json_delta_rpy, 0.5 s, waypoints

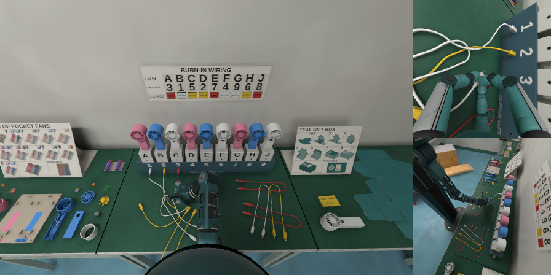R 504 143 45, 51 54 -67, 86 -34 38, 1, tips 0 -13 151, 0 0 143, -12 7 151. Base. Head 0 46. Camera 111 0 813, 70 0 -72, 0 -100 0

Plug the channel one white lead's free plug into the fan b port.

{"arm": {"position": {"x": 4.0, "y": 6.0, "z": 14.0}, "rotation": {"roll": 0.0, "pitch": -0.7, "yaw": -5.2}, "grip": 0.03, "thumb": {"thumb_x": 0.0, "thumb_y": 19.3, "thumb_z": -11.2}, "index": {"index_x": -9.0, "index_y": -5.0, "index_z": -6.4}, "middle": {"middle_x": 24.3, "middle_y": -14.2, "middle_z": -17.4}}, "base": {"forward": 0.1, "left": 0.0, "turn_left": 0.0}}
